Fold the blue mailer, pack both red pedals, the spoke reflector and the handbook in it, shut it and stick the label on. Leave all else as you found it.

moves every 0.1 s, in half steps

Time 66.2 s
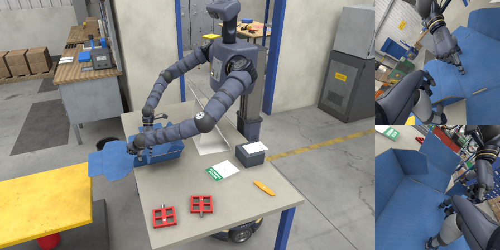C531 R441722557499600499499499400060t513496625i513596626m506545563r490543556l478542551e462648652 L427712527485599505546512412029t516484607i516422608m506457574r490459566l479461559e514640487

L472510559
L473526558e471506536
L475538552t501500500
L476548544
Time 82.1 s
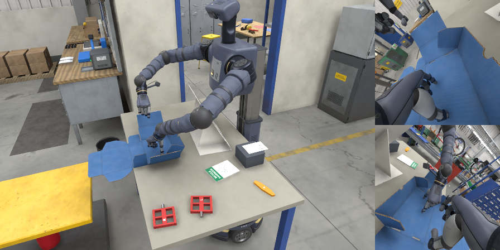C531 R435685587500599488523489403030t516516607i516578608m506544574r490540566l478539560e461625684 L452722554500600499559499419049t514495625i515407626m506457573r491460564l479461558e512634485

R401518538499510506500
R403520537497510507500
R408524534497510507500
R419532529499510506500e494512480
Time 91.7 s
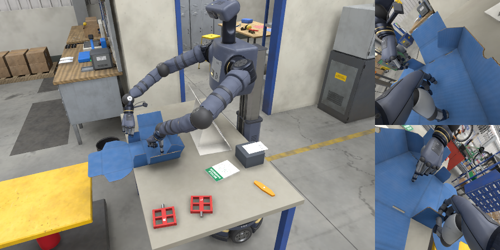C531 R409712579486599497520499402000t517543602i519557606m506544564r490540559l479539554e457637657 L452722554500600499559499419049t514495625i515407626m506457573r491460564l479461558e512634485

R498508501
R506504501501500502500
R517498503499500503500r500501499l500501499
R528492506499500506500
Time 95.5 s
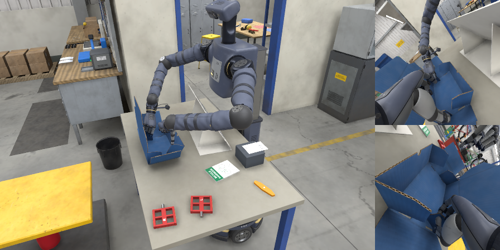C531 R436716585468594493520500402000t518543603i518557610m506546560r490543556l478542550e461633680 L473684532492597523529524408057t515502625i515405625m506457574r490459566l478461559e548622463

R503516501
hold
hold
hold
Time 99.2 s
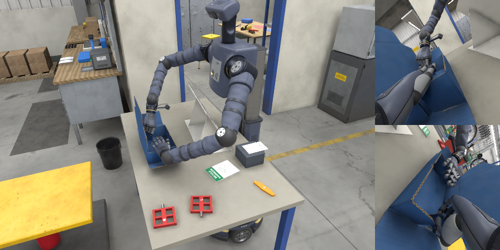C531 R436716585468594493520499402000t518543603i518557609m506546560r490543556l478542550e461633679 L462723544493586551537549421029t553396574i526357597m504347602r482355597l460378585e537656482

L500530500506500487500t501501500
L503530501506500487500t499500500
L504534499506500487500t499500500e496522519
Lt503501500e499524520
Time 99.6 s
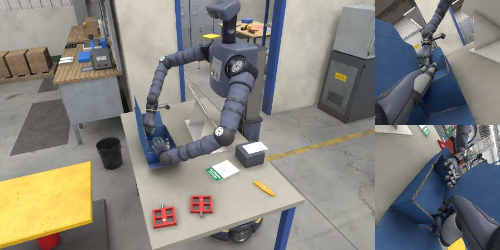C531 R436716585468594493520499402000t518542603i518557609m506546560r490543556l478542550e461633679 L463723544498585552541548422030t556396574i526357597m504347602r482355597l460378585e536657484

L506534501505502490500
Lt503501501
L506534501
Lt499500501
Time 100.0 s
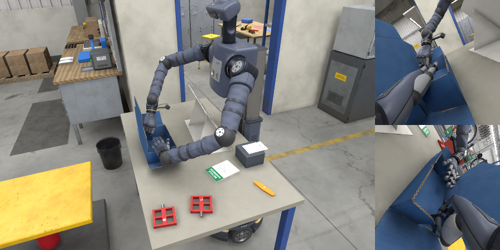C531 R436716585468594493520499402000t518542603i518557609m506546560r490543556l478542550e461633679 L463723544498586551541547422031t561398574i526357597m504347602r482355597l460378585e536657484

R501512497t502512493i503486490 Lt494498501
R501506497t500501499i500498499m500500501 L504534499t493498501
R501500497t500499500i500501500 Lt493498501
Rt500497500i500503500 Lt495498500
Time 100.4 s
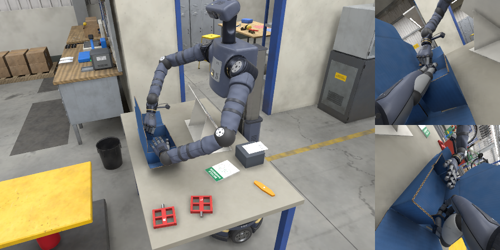C531 R436716586469595493520500402000t518541603i518558610m506546561r490543556l478542550e461633680 L463723544498586551541547422029t555396575i526357597m504347602r482355597l460378585e537657483

R497486495499498496500t500496501i499504499
R495458496500494488500t500492502i499508499m500499502r500499502l500499501
R491436497500492481500t499486503i498512499m500499506r500497503l500499503
R491428497499492479500t499489500i499509499m500500507r500497505l501498506
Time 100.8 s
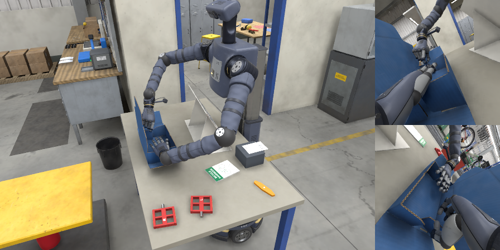C531 R436706585478597492524497403011t517530606i517568608m506544565r490541558l478541552e460628681 L463723544498586551541547422029t554395574i526357597m504347602r482355597l460378585e536657483

R492428498500492481500t499491501m500500507r500499506l501499504 Lt499500501
R491430501500492481500m500500506r500500505
R488440515497494481500m500499505r500499503l500500502 Lt499500501
R481456541495496482500m500499504r500500502e513488535 Lt500500501
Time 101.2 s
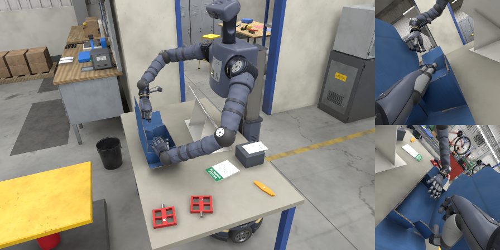C531 R436691588491599489528492404018t517524606i517571608m506544573r490540564l478540557e460624684 L463723544498586551541547422029t555396575i526357597m504347602r482355597l460378585e536657484

R478472569495496484500i500499500r500500502e523492550
R474484589492498488500l500500502e536502562
R474492598491498489500e539502563
R475494600491498487500
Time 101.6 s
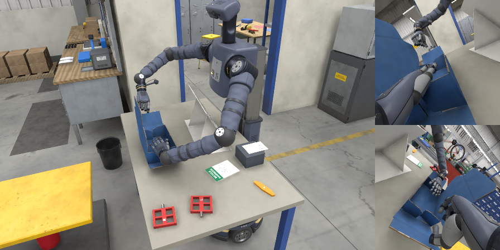C531 R432687608499598482529483406018t517524606i517570608m506544574r490540566l478540559e467623696 L462723544498586551541547422029t554396575i526357597m504347602r482355597l460378585e536657484

R475494600491500487500l501500501 Lt501500500
R475494600491500487500
R479496581493498490500l501499501
R486500540 Lt501500500
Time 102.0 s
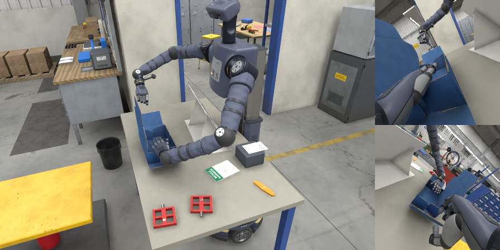C531 R429685627507597476529475407018t517524606i517570608m506544574r490540566l479539560e474624705 L463723544498586551541547422030t556396575i526357597m504347602r482355597l460378585e536657483

hold
Lt499500500
Lt497499500
hold
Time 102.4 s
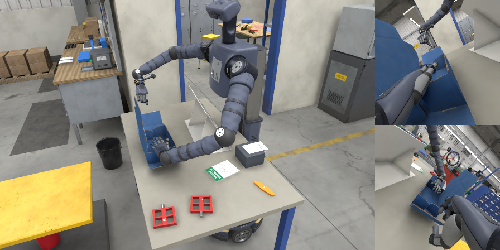C531 R429685627507597477529476407018t517524606i517570608m506544574r490540566l479539560e474624705 L463723544498586551541547422030t556396574i526357597m504347602r482355597l460378585e537657483

Lt498499500
R490504495 Lt499500500
hold
R492504495 Lt500501500
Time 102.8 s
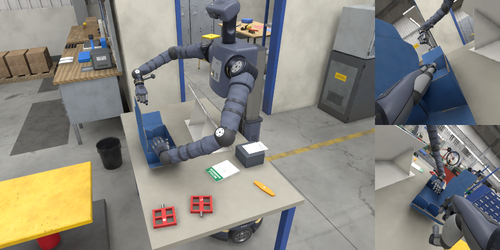C531 R429685627507597477529476407018t517524606i517570608m506544574r490540566l479539560e474624705 L462723544498586551541547422029t553395574i526357597m504347602r482355597l460378585e536657483

R493504497
Lt499500500
Lt502501500
hold
Lt503501501
hold
Rt500496504i499507503m500501503r500500501
Rt501482513i499525507m499508519r499501513l500500502
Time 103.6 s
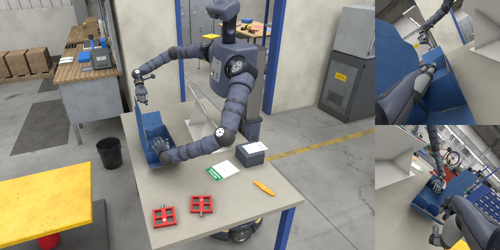C531 R429685627507597477529476407019t517523607i517571609m506544575r490540566l479539560e474624705 L462723544498586551541547422029t555396574i526357597m504347602r482355597l460378585e536657483

Rt500463513i501543505m497541539r497519538l499504525 Lt501500500
Rt497449499i504549497m494573533r496562546l495535544
Rt495458489i505534492m495574513r495579527l491576528 Lt501501500
Rt498476487i504517492m502543497r500571499l491576502 Lt501501500
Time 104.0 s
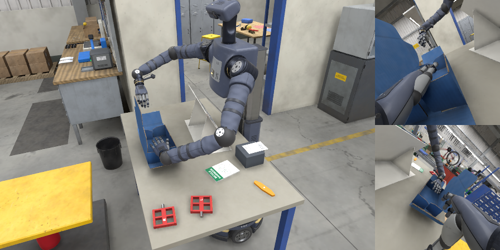C531 R429685627507597477529476407096t515472615i519624611m501610616r486593616l475573605e474624705 L463723544498586551541547422030t557396574i526357597m504347602r482355597l460378585e536657483

Rt501492492m503520492l494551479 Lt500500501
Rt502498496i501502499r502515493l499518485
R493506500499500498500t501503502i500497503m502500502r501498503l502499502
R489526527495500496500t500511509i500488510m501490509r500489509l503493507
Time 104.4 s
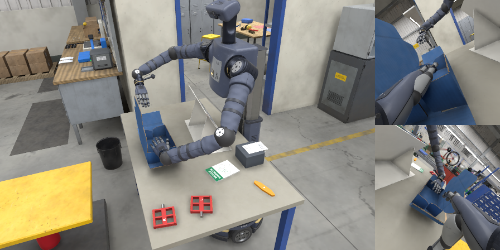C531 R429685627507597476529475407096t515464607i521629608m504629609r487630606l470622587e474624705 L462723544498586551541547422030t557397575i526357597m504347602r482355597l460378585e536657483

R482548560490500495500t500511509i500488510m500489510r500487510l502492508e512516507 Lt499500500
R478560579487500494500t500511507i500488509m500488509r500487509l501488509e511524502
R476562577487500494500t500507504i500487508m500488508r500488508l500489508e505528492
R481566558488500496500i500487507m500487506r500488506l500487508e498538482 Lt499499500
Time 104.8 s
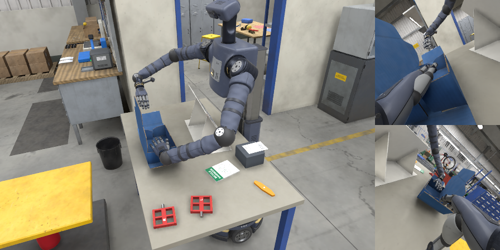C531 R425696642510594468528466410096t515478617i521614620m504614621r487613618l472605601e476629705 L462723544498586551541547422030t555396574i526357597m504347602r482355597l460378585e536657484

R485570539491498497500t500503502i500487506m500487504r500487503l500490505e499548472
R494574513493498497500t500504503i500488503m500488502r500488501l500490505e500560467
R502574492496500498500t500507504i500491501m500488500r500488500l500490503e501556466 Lt500501500
R510552465499500498500t500508504i500488500m500488500r500488500l500495502e504534481 Lt501500500
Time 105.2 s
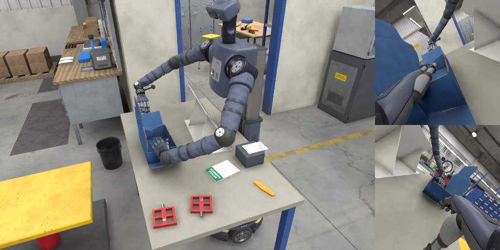C531 R425708647512592462528460413096t515482620i521599626m504599626r487599621l473592608e475640698 L463723544498586551541547422029t556396574i526357597m504347602r482355597l460378585e536657484

R514516441t500513504i500489500m500488500r500488500l500496501e504510499 Lt501500500
R516480430t500512502i500490500m500495500r500495500e505490516 L507534500t499500500
R516454430503500501500t500509501i500495500m500495500r500496500l500499500e505476523 Lt499500500
R518446429506500501500t500512500i500497500e501472521 Lt497499501
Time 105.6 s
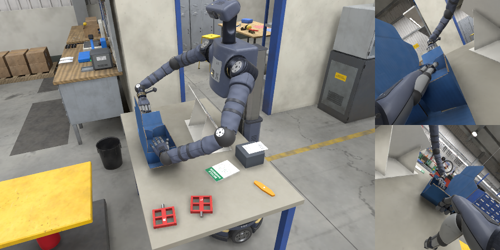C531 R430707633512592462528460413074t515497625i521585625m504587625r487587621l473587610e476639700 L463723544498586551541547422030t558397574i526357597m504347602r482355597l460378585e536657483

R518450426506500501500t500512500i500499500e499474513 Lt493497500
R520460420506500501500t500504501i500497500 Lt496498500
R522466416506500501500t501517499i500490499m500494499 Lt500501500
R524480415504500499500t502532496i500482498m500490499 Lt501501501
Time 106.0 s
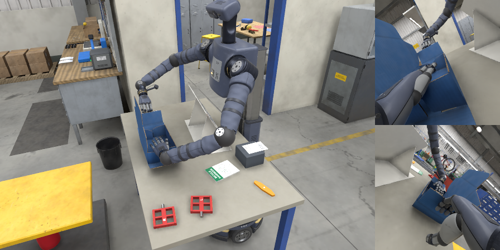C531 R435698617510594467529465411059t515508625i521581625m504583625r487585621l473587609e475635701 L462723544498586551541547422028t554395574i526357597m504347602r482355597l460378585e536657484

R522494416504500499500t503543490i500479497m500488498 Lt502501501
R520504420t499489500i500510501m500506501e479504471
R517508424e479504468 Lt502501500
R516514430 Lt502501500
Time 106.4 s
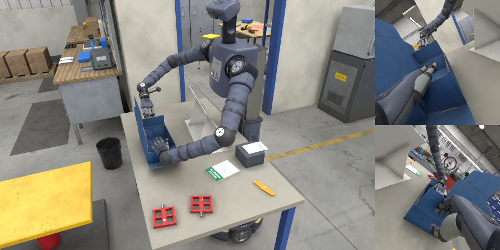C531 R440697601510594468528467410044t516521624i521579626m504580625r487585621l473587609e471636695 L462723544498586551541547422029t556396574i526357597m504347602r482355597l460378585e536657484

R515518435500500500500m500506500 Lt501501500
R512528452i500505500m500504500
R504534466i500505500
R501538476i500505500 Lt502501500
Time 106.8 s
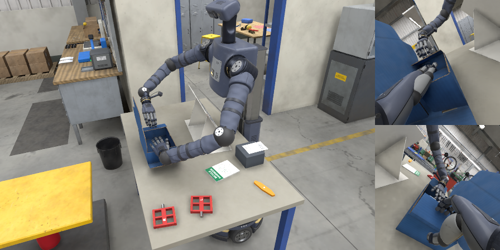C531 R443701591510594468529466410060t515510624i521584625m504586625r487585621l473587609e469640689 L462723545499586551541547422030t555396574i526357597m504347602r482355597l460378585e536657484

R499538479i500504500
R496536483i501500500m500501501 Lt503501501
R493534486i500498500 Lt503501501
R491534489m500499501
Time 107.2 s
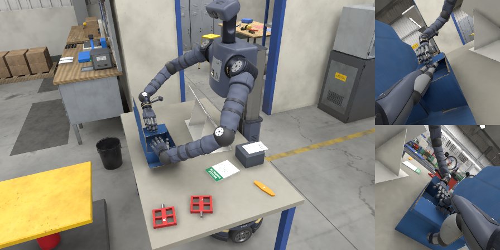C531 R444708587510594468529466410062t515509624i521586625m504587625r487585621l473587609e469644685 L462723545499586551541547421030t558397575i526357597m504347602r482355597l460378585e536657484

R490534495499500498500 Lt498499500
R491526497m500497500 Lt499500500
Re499500498 Lt499500500
Lt498499500
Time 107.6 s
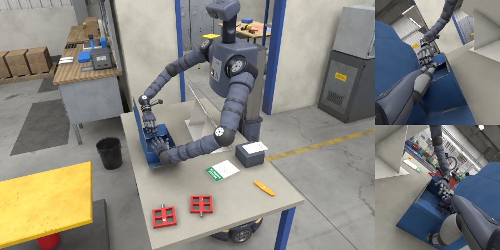C531 R443712587511594467529465411062t515509624i521585625m504586626r487585621l473587609e469647683 L462723545499586551541547422030t557397574i526357597m504347602r482355597l460378585e536657484

Ri500498500m499498500 Lt498499500
Rt500506500i500497500r500497500l500497500
R493512497503502501500t500509500i500496500r500495500l500495500 L507528496t498499500
R491518497506502501500m500498500l500495500 L506522494508502490500
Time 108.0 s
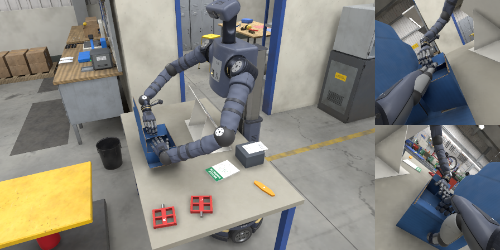C531 R443712587510594467528466410059t515510624i521584625m504585626r488582621l473584610e469647683 L462723544499586551541547422029t556396574i526357597m504347602r482355597l460378585e536657484

R491522497506500501500i500496500m501497500r500496500 L506516494
R491522497508500502500m501497499r500499500 L504510495t500501500
R494520499509500503500t500507499i500496500m500496499r500499500l500498500 L503508498
R494516499509500503500i500496500r500499500l500497500 L502504499t499500500
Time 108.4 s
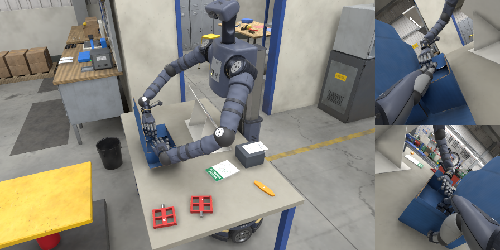C531 R442716587509596473529471409052t515514624i521581625m504582625r488580621l473581610e468646681 L463722544500586552541547422029t555396574i526357597m504347602r482355597l460378585e536656483

R496516501508500502500t500507499i500495499m500497500l500497500 L502502499t499499500
R494516499508500502500t500508499i500494499m500497500l500497500 L502502499
R496514501509500503500t500509499i500494499m500496500r500499500l500497500
R497512499509500503500t500509499i499495500 L502502499t500500499
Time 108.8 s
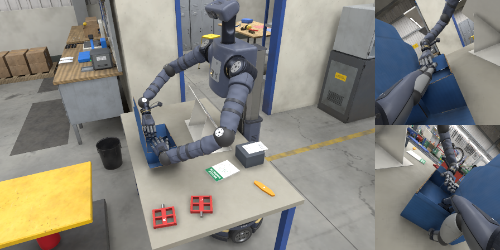C531 R441719588507598479529478407043t516519623i521576624m504578625r488579622l472577610e467645679 L463722544502585553541547422029t555395574i526357597m504347602r482355597l460378585e536656483

R498510501508500502500t500510499i499494500m500496500r500498500l500497500 Lt501501500
R498508501506500501500t500511499i500494500m500496500 L502502499
R498506501506500501500t500511499i500493500m500496500r500498500l500497500 L500502500t500500501
R500506500t500512498i500493499m500496499r500498500l500497500 L500500500
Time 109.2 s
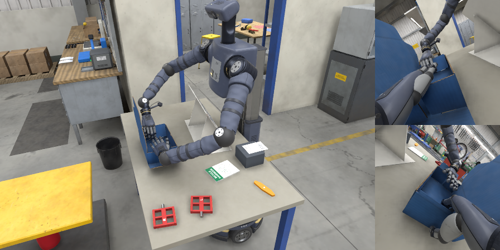C531 R440720589505599484529483406031t516526623i521571625m504573625r488577622l472574610e466644679 L463722544502585553542548423029t555396574i526357597m504347602r482355597l460378585e536656483

R500504500503500501500t500513497i500492498m500495499r500498500l500496500
R499504503t500512497i500491498m500495499r500498500l500496500 L502498499t501500500
R499502503t501512497i500491498m500495500r500498500 L502494499
R498502504t501513497i500490498r500497500l500498500 L501490497
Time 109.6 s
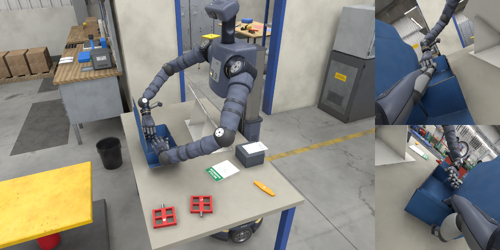C531 R440721589505599485529485406023t515531622i521568624m504569624r488575622l472569610e466644679 L463721544503585553542547423030t556396574i526357597m504347602r482355597l460378585e537656483

R499500506t501513497i499489498m500495499l500498500 L498472487499500506500
Rt501514496i499488497m500494498r500497499l500497500 L499450469496500512500
R499500503t501515496i499487497m500493498r500497499 L500440457494500513500t499500500
R499500503t501516495i500486496m500492498l500497500 L506440451492502513500
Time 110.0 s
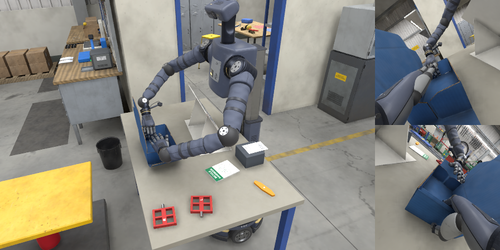C531 R440721590505599485529485406019t515533623i521566625m504567624r488571621l472567610e466644679 L463712538497586551539548422029t556396574i526357597m504347602r482355597l460378585e541651477

R499500506t501518494i500486496 L511444440488502508500e527450461
R499500506t501519493i500485495m501492497r500498500l501497499 L516446430484502505500e529442460
R498500504497500499500t501519493i499484495m501492497l501497499 L519446423483502504500e533442462
R498500504t501519493m500491497 L522448421482502502500
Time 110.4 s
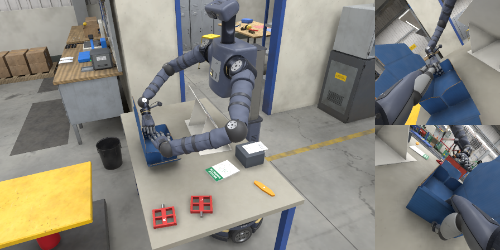C531 R439721591505599485529484406013t516537622i521564625m504565624r488569621l472565609e466644680 L466700523493591542535541416029t555396574i526357597m504347602r482355597l460378585e547640469

R499498506497500499500t501519493i499484494r500498500 L521448419481500500500
R499498506t501520492i500483494m500491497 L521446419479500501500
R501498504497500499500 L521448419479502501500
R499498503494500499500t501521491i500481493m501490496r500498500 L521450422481502500500
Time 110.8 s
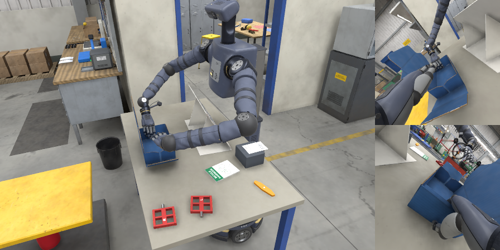C531 R439721592506599484529483406008t516539622i521562625m504563624r488567621l473564609e467644681 L470689505492596528534529411029t555396574i526357597m504347602r482355597l460378585e555629464

R501498502494500499500 L513468451488502500500
R498498501494500499500t501522490i499481492m501490496r500498500l500498500e502500503 L505488482
R498496501t501523490i498480492m500490496r500498500e499498503
Re499498503
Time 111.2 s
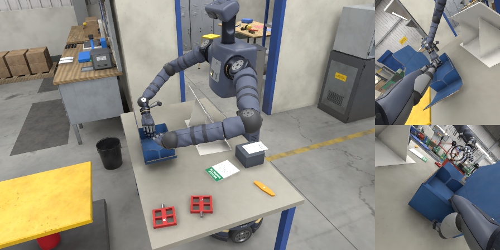C531 R439720592506598481529480407004t516541621i521560624m505560624r488565621l473562609e467645681 L472685498491597523534524409029t555396574i526357597m504347602r482355597l460378585e557626463

Rt501523489i499480491m500490495r500497500l500498500
Rt501524488i500477490m501490495l500499500
hold
Rt500526487m501488495r500497499l500499500
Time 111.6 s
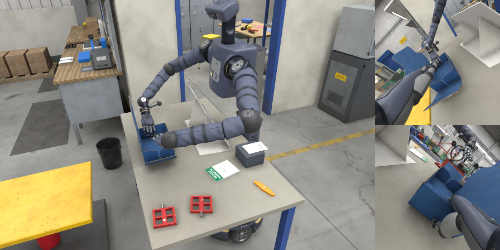C531 R439720592506598481529480407003t518541622i527559625m505559624r488562621l473561609e467645681 L472685498492597523534524409029t555396574i526357597m504347602r482355597l460378585e557627463

Rt499529485m500489495r500497499l501498500
Rt500531483
R503498501
R506496501t500533481i491479489m500489494r500497500l501497499 L501500502
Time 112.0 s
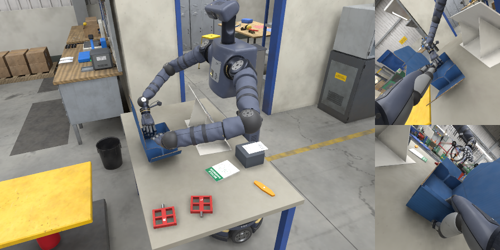C531 R439720592506598481529480407003t518540622i528557624m504559624r488561620l473562609e467644681 L472685498492597523534524409029t555396574i526357597m504347602r482355597l460378585e557627463

R507496503 L502498503
Ri492477489m500488494l502497499
Rt501532482i495476488r501496499l502499500
hold
